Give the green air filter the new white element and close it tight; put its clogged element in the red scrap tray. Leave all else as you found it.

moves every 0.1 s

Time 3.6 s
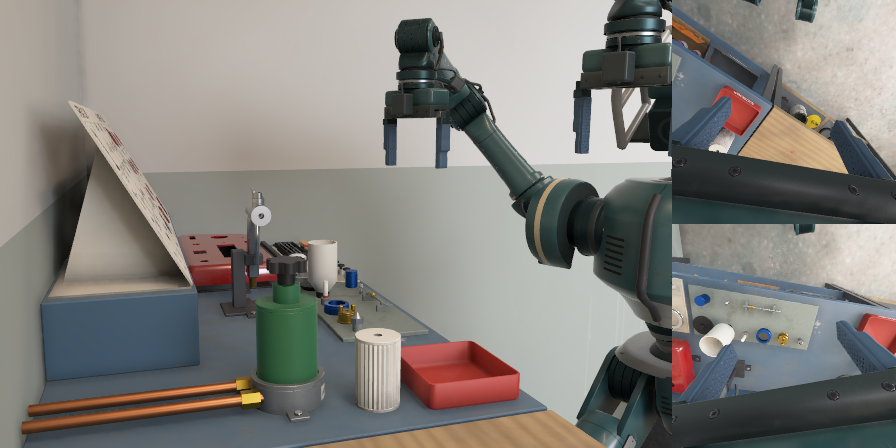C508 R530518535501600500564499423110e562489597 L589509460500600500564500423110e660478462

hold
B503502496
B512506486
B525512472
B536517459
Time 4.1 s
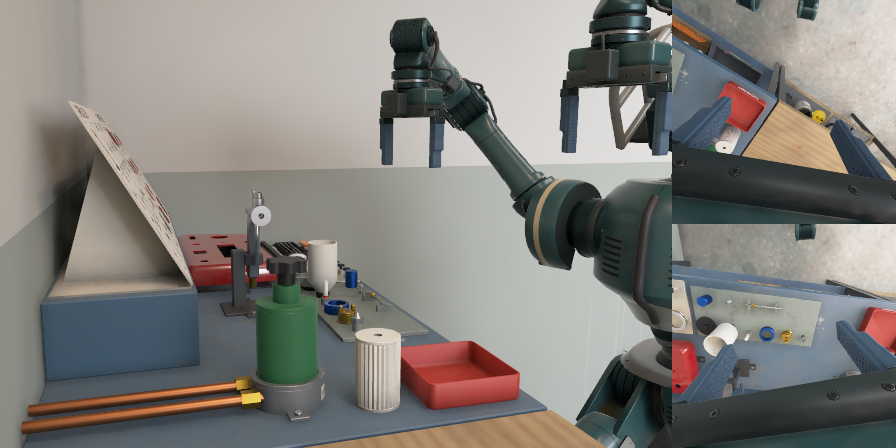C508 R527518535501600500560499420110e562489596 L581509457500600500559500420110e654478456

B545520449
B551523442
B555525437
B556525436
B553523440
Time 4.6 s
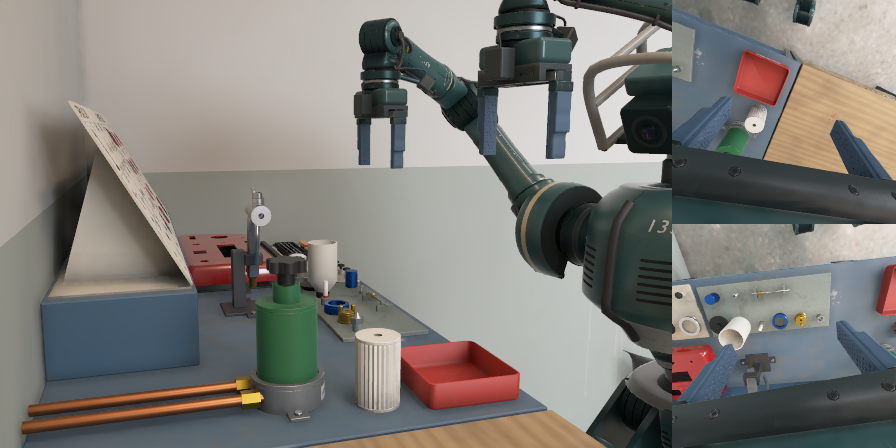C508 R513518536501600500540499408110e562489588 L548509448500600500539500408110e621478431

B548521446
B540518454
B529514465
B517508479
B506503492
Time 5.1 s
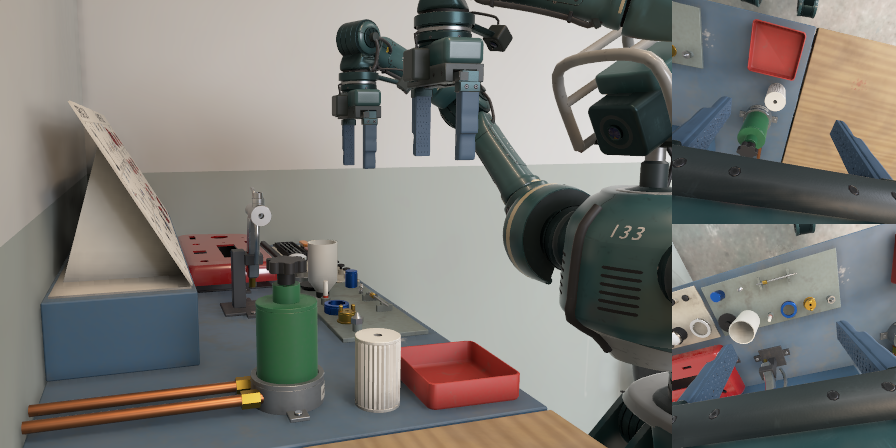C508 R506518539501600499527499404110e560489583 L528509446500600500527500404110e594478419

hold
hold
hold
hold
hold
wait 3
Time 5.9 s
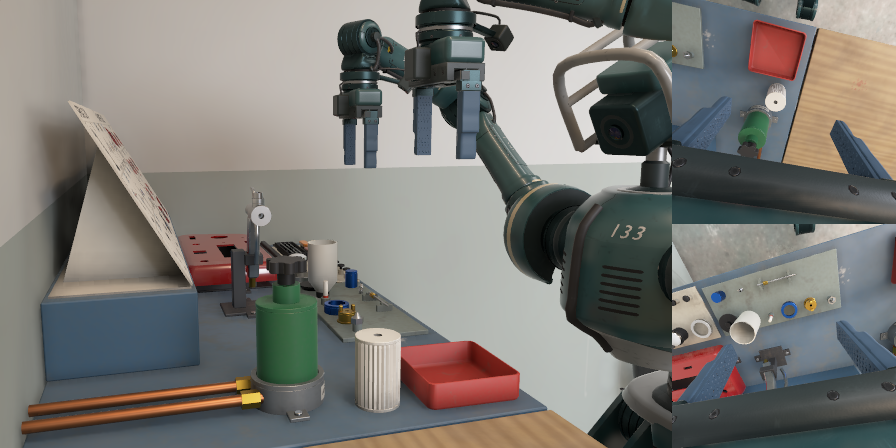C508 R506518539501600499527499404110e561489583 L529509447500600500527500404110e594478419

Re500497502 Le501496498
R500501500e500495504 L500501500e501493497
Re500494504 Le502491497
Re500494504 Le502491496
Re500493505 Le502489496
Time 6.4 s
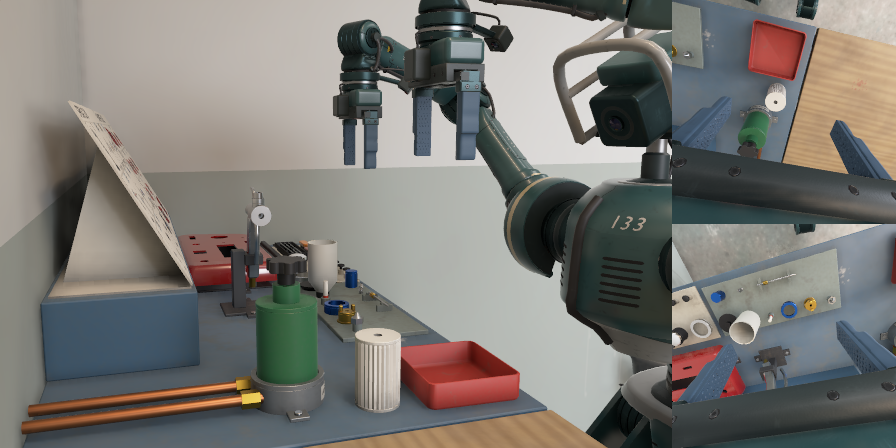C508 R506518539501600500527499404110e561486584 L529509446500600500527500404110e595475417

Re499491506 Le501487496
Re499490506 Le501486495
Re499489506 Le501485495
Re499488506 Le501484495
Re499487507 Le501482495
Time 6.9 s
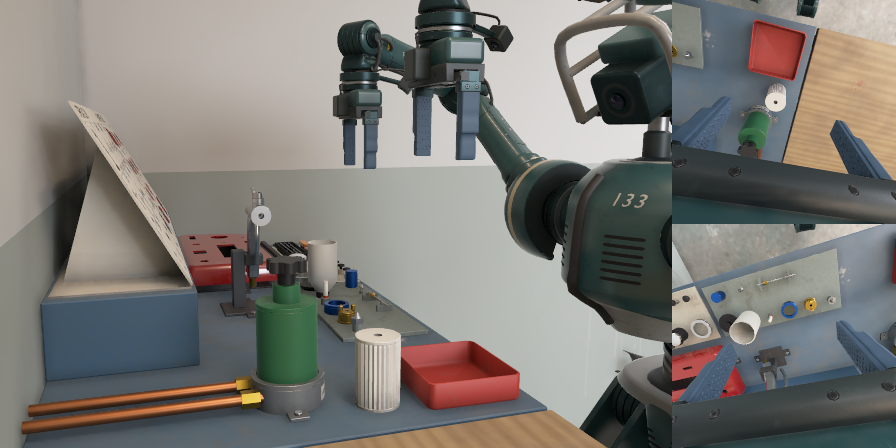C508 R506518539501600500527499404110e560481587 L529509447500600500527500404110e596467415

Re499487507 L500501500e500481495
R499501501e498486507 Le500481495
Re498486506 Le499481495
Re498486506 Le499481496
Re498486505 Le499482496
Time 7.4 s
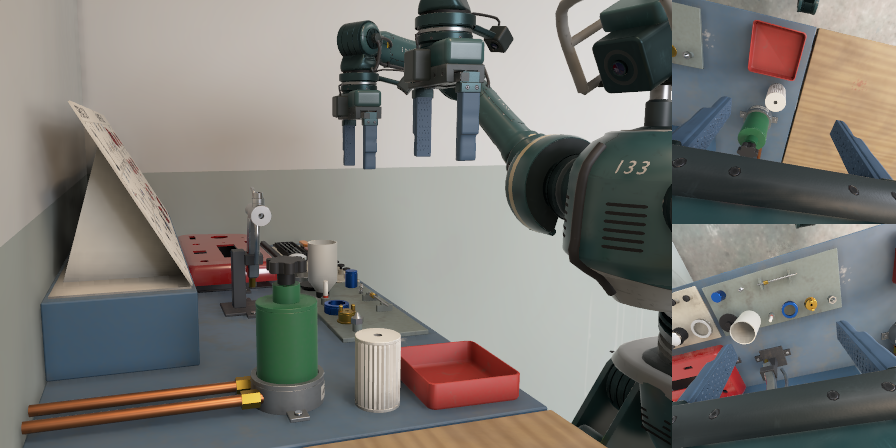C508 R506518539501600499527499404110e559473591 L529509446500600500527500404110e596456412

Re498486505 Le498482496
Re498486505 Le497482497
Re498486505 L500500501e497482497
Re497486504 Le497482497
Re497486504 Le497482498
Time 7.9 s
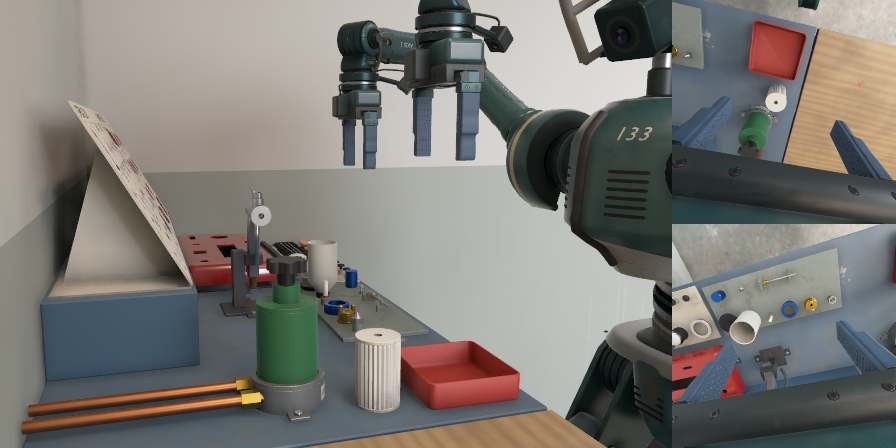C508 R506518539501600500527499404110e557465593 L529509447500600500527500404110e594446410

R500500501e497486504 Le497482498
Re497485503 Le496482498
R500499500e497485503 Le495482498
Re496485503 Le495482499
Re496485502 Le495482499
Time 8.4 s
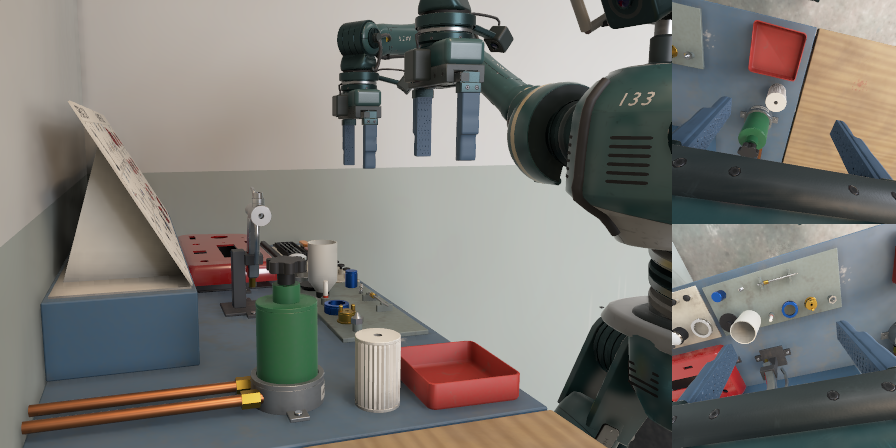C508 R506518539501600499527499404110e556457595 L529509447500600500527500404110e592437410

Re496485502 L500499500e495482500
Re496487501 Le495485500
Re497489501 Le496488500
Re498492501 Le497490500
R500499500e498493501 Le497492500
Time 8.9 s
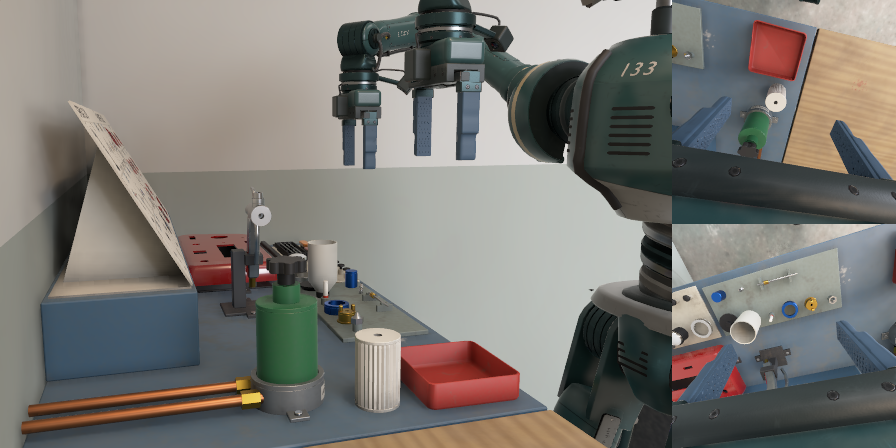C508 R506518539501600500527499404110e554450595 L529509446500600500527500404110e589429410

Re498494500 Le498493500
hold
R500499500e499497500 Le499496500
Re500497500
hold
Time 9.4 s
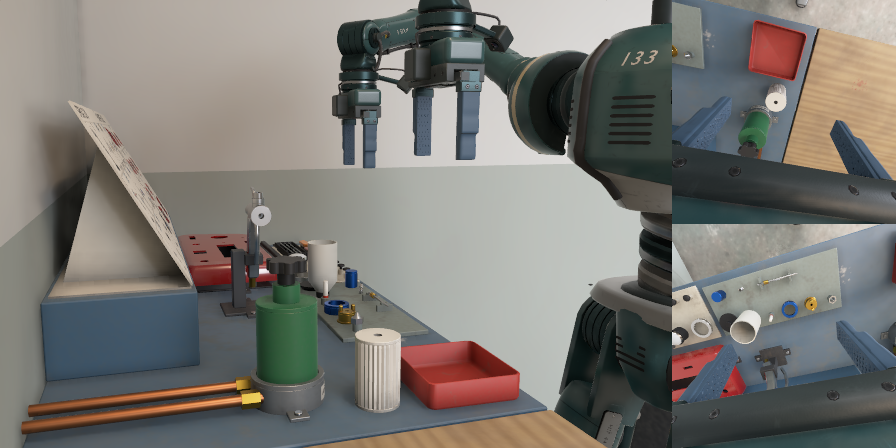C508 R506518539501600499527499404110e553448595 L529509446500600500527500404110e588426410

hold
hold
R504501506500504500500 L489503500500497500460e490506498
R508504514500509500500 L477507499500493500460e479514497
R512507521500513500500 L464512499500489500460e468524496
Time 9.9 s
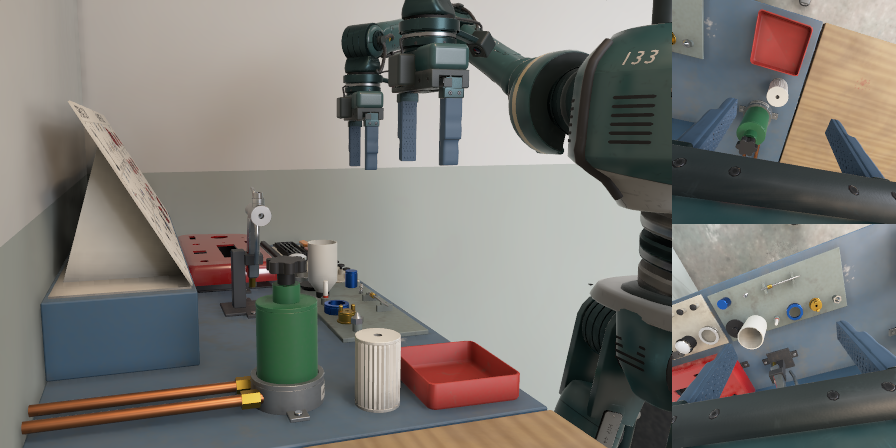C508 R508519543501600499518499402110e555449598 L522511446500600500534500406094e583429409

R515508526500516500500 L455516499500487500466e461533497
R517508528500518500500 L451518498500486500500e460539500
R518508529500518500500 L450518498499485501500e462543503
R518508529500518500500 L451519498499484501500e464545508
R518508529500518500500e520554525 L454521498500485500500
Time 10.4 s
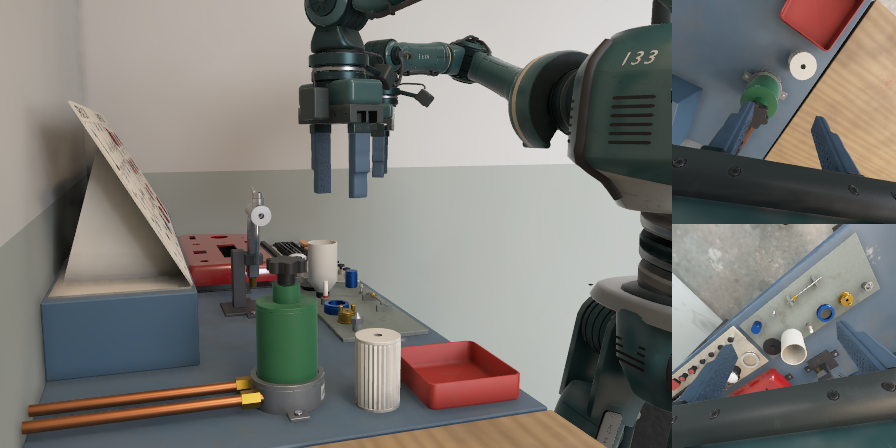C508 R517523557500600498488498401110e568464613 L498520445500600500556499417065e562451410

R514506523501514499500e513554519 L466519499500489501500
R509504514501509499500e508527508 L479515500500492501500
R508503511501507500500e515491502 L485513498500494501500
R508503511501507500500 L486513498500495501500e491518507
R508503512500507500500 L486513500500495501500e491520507
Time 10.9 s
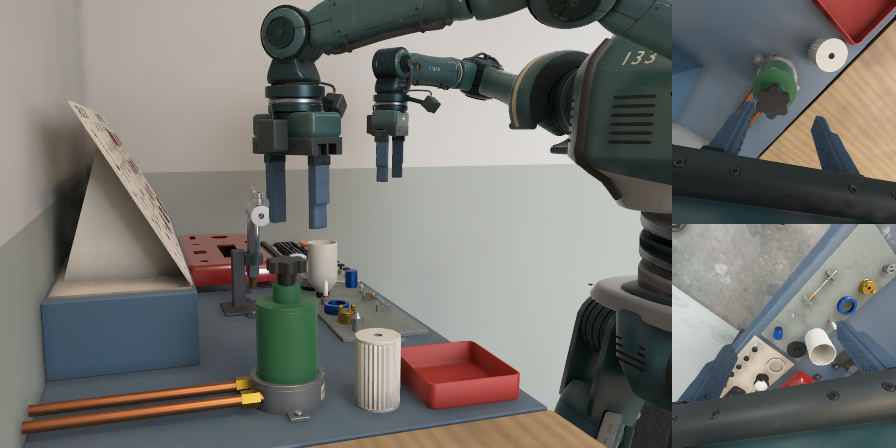C508 R522526565500600499470499405110e576473618 L485529444500600500569500427065e554463417

R510505517500511500500 L488517500499495500500e492520508
R514507523500515500500 L491520500499495500500
R511509522500516500500 L496515500500496501500
R503509514500515501500
R486505495500505502500
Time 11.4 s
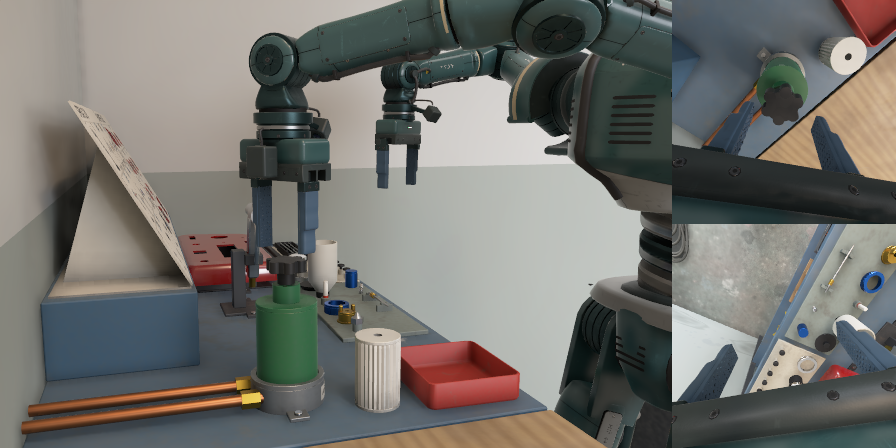C508 R526531575499600499446499416110e589462617 L481536444500600500574500433065e551470419

R471500475501493501500 L499500500
R471498471501489501500
R480498478500491501500e458568501
R486498484500493501500e462577494
R486499485500493501500
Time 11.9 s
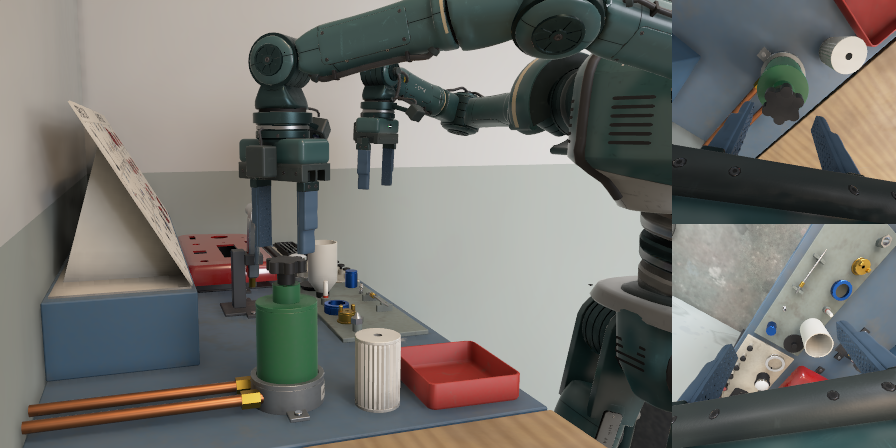C508 R515530563497600499459498409110e566493617 L481536444500600500574500433065e551471419

R484498483500493501500
R479497476500490500500e463528476
R473495469500486501500e459510473
R468495464501483502500e459499472
R466495462501482502500e461495470
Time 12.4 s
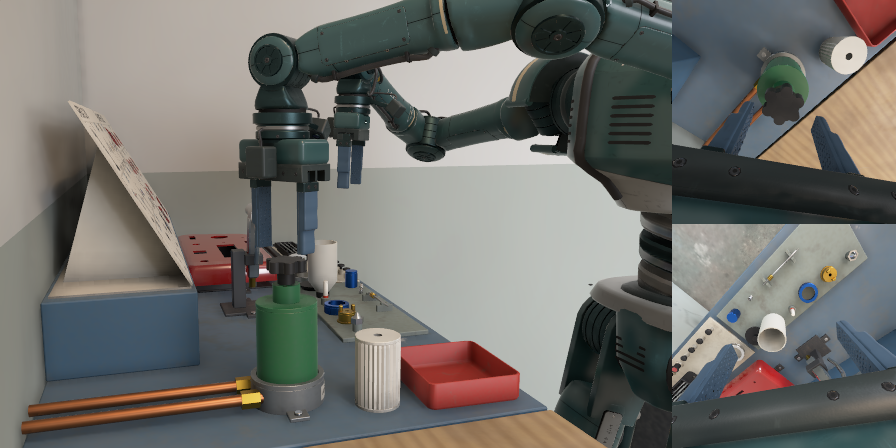C508 R500527546495600499484498401110e545506603 L481536444500600500574500433065e551471419

R465495461500482502500e464492468
R465495461499482502500e468486469
R465495461499482502500e471481469
R465495461500483502500e474476469
R465495460500483502500e477472468
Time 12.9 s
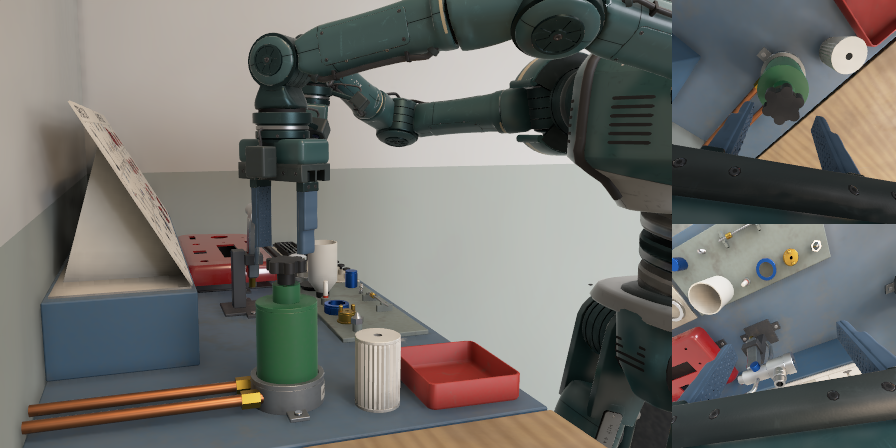C508 R482524524494600498518499402110e527498584 L481536444500600500574500433065e551471419

R465494460499482502500e479473465
R465494461499482502500e482479462 Le500500500
R465495462499483502500
R470497468499485502500
R478498476499489502500
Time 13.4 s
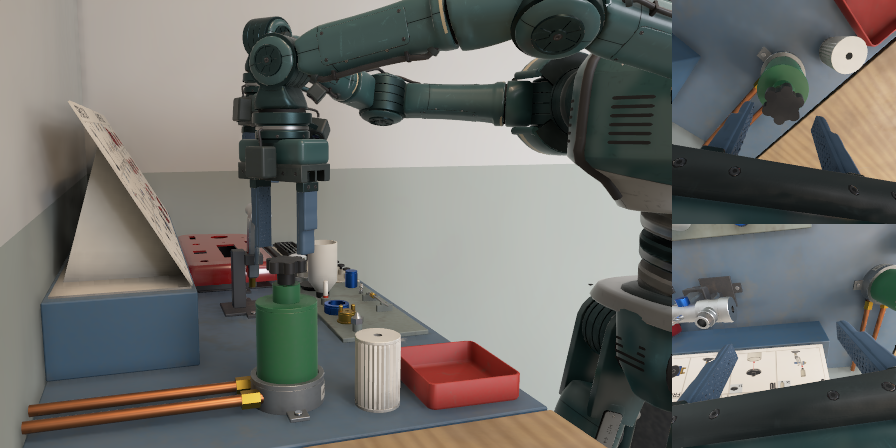C508 R465521503492600496547500412110e518487562 L481536444500600500574500433065e551470419

R488499487499494502500
R495500496
hold
R500501500
hold
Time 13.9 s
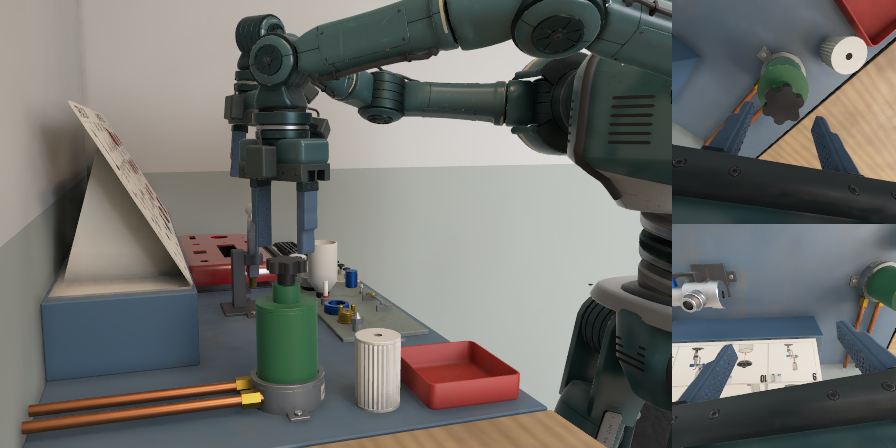C508 R463521501491599495550500414110e517486558 L481536444500600500574500433065e551470419

L501505501
L501512503501501500500
L501517504
L501518503
L501518502
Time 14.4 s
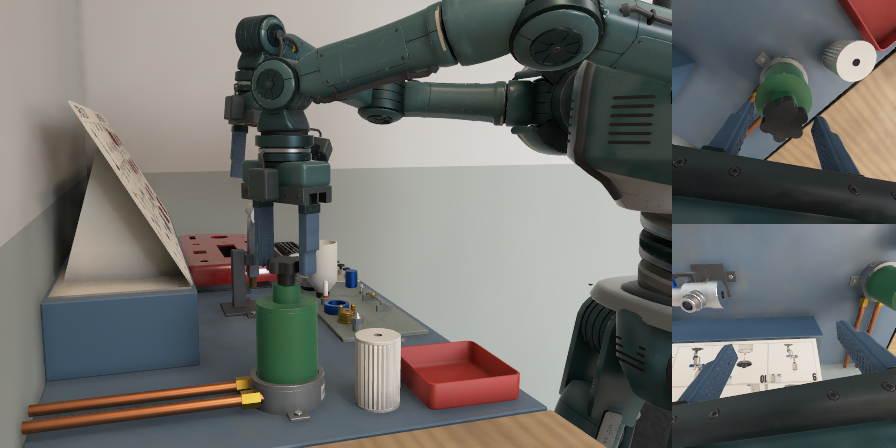C508 R463521501491599495550500413110e517486558 L481544446500600501573501432065e551473419

L500516501
L500510500
L500504499
hold
L500500500500500500473
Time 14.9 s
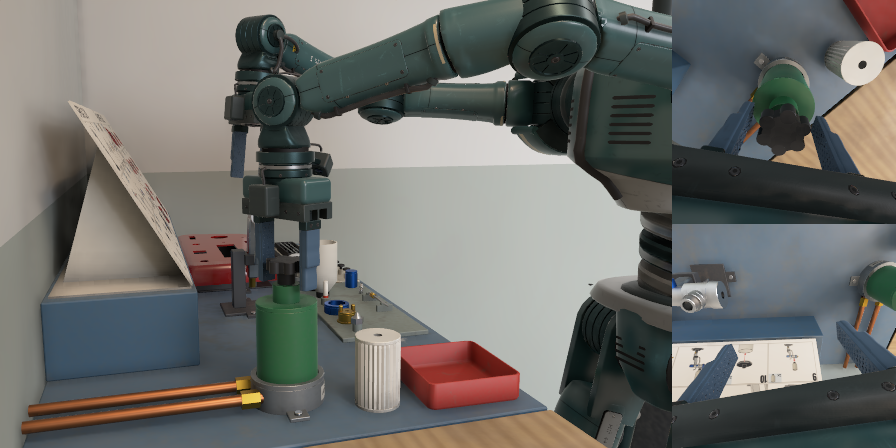C508 R463521501491599495550500413110e517486558 L481547446500600501573501432065e550476419

hold
hold
hold
hold
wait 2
L500500500500500500490
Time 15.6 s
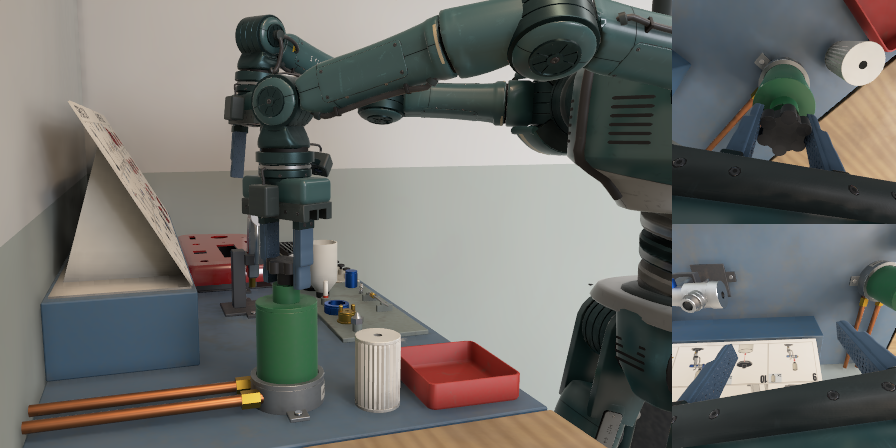C508 R463521501491599495550500413110e517486558 L481547446500600501573501432044e550476419

hold
hold
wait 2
L500500500500477500500
L500500500500454500500e500501499
L500500500500446500500
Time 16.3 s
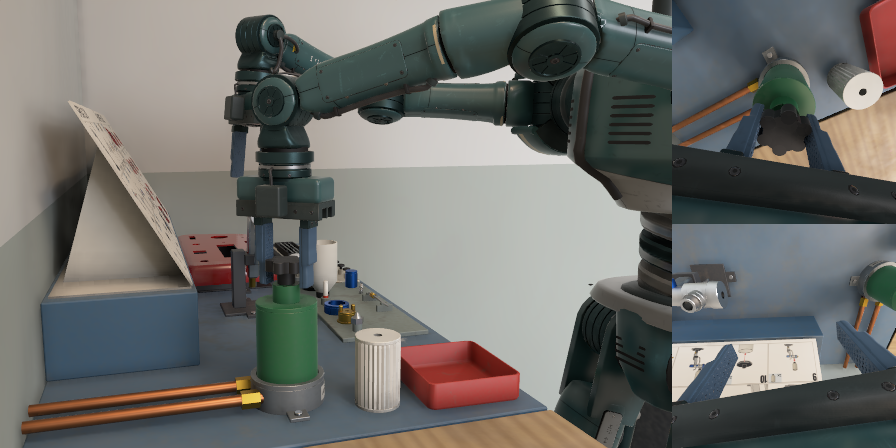C508 R463521501491599495550500413110e517486558 L481547446500600501595501470044e550476419

L501500500500445500500
L501500500500445500500e500500499
L501500500500446500500
L501500500500446500500e500502498
L501500500500445500500
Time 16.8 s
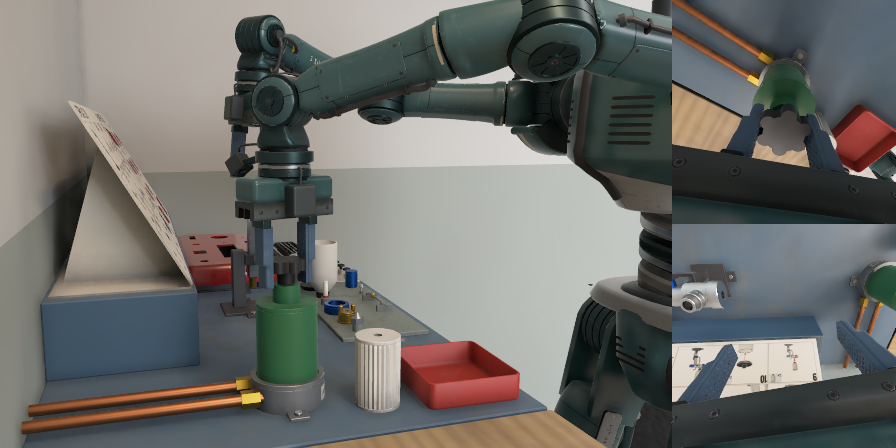C508 R463521501491599495550500413110e517487558 L481547446500600500574500567044e550476419

L501500500500445500500
L501500500501445500500e499500499
L501500500501445500500
L501500500501445500500
L501500500501445500500e500500498
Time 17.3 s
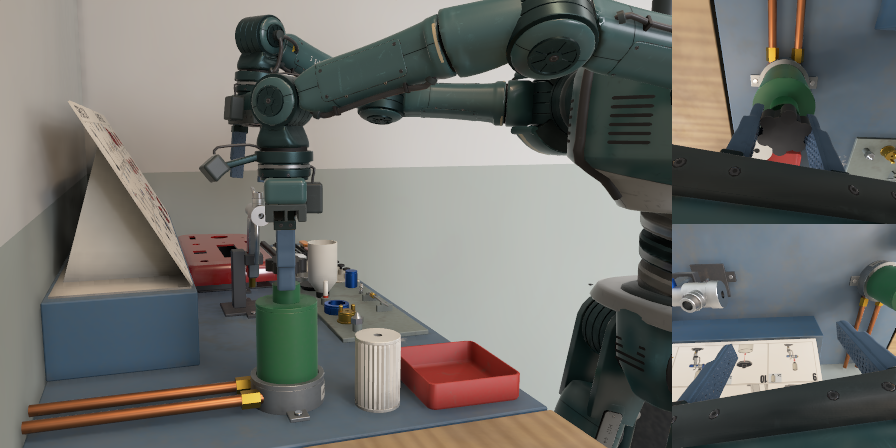C508 R463521501491599495550500413110e517486558 L481547445500600500479500598044e550476420

L501500501501446500500
L501500501500446500500
L501500501500445500500e500503498
L501500501500445500500
L501500501500445500500
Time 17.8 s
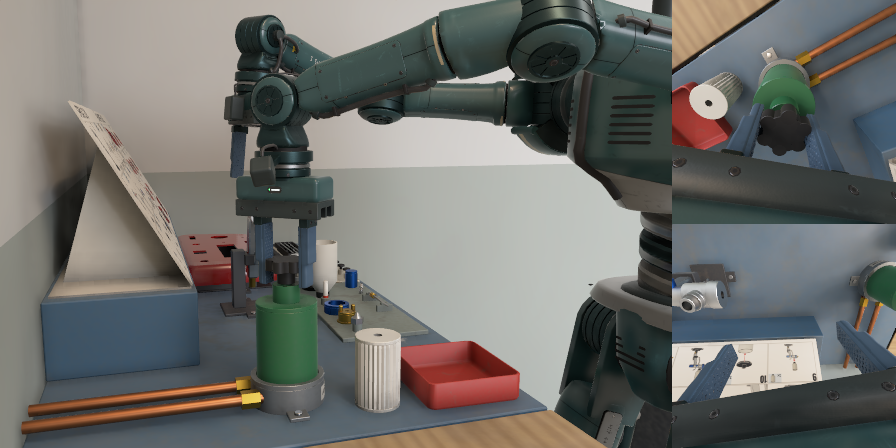C508 R463521501491599495550500413110e517487558 L481547445500600500405500531044e550476419

L501500501500445500500e501499499
L501500501500446500500
L501500501500446500500
L501500501500447500500
L500500501500458500500
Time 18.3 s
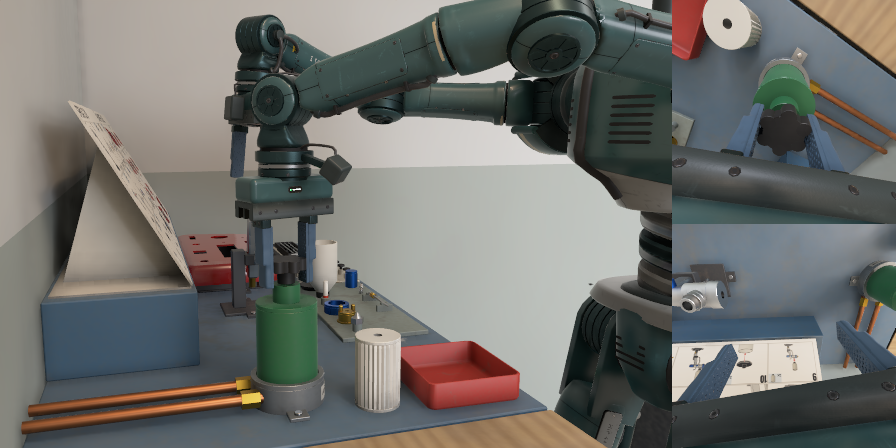C508 R463521501491599495550500413110e517486558 L481547445500600501418500443044e550475420

L500500501500471500500
L500500501500482500500
L500500501500490500512
L500500501500495500500
hold
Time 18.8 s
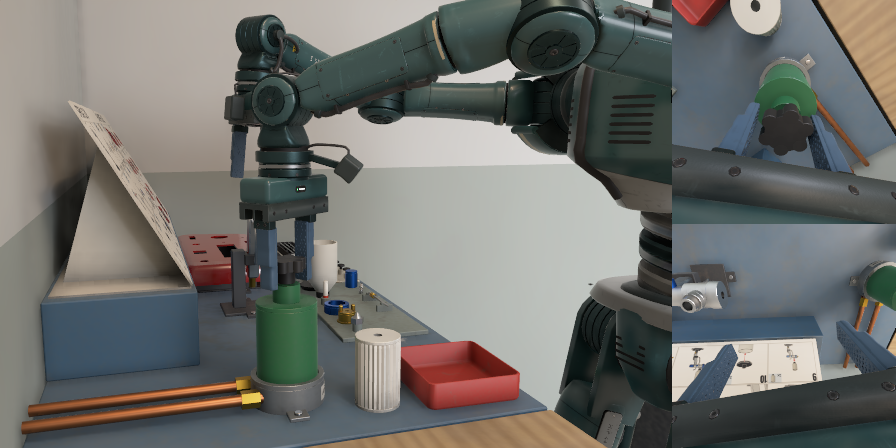C508 R463521501491599495550500413110e517486558 L481547446500600501441501419056e550474421

hold
L500500499500504500500
L500500499500523500500
L500500499500543500500
L500500500500551500500
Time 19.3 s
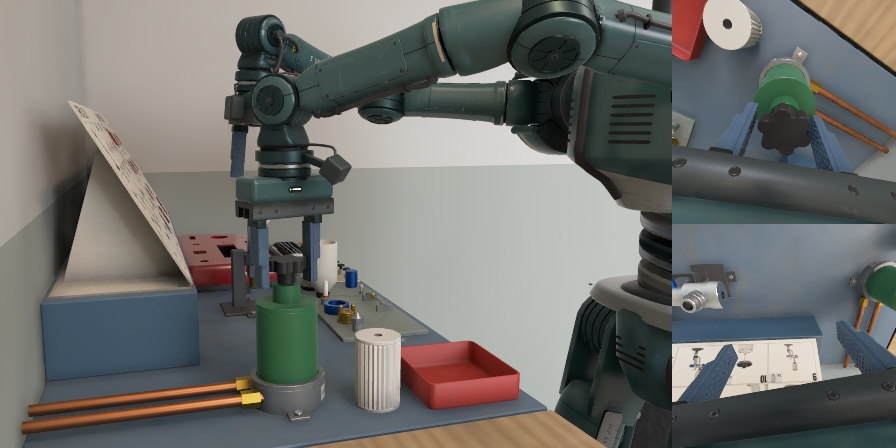C508 R463521501491599495550500413110e517486558 L481547445500600501412500452056e550475420

L500500500500552500500
L500500500500553501500
L500500500500553501500
L500500500500553500500
L500500500500553500500
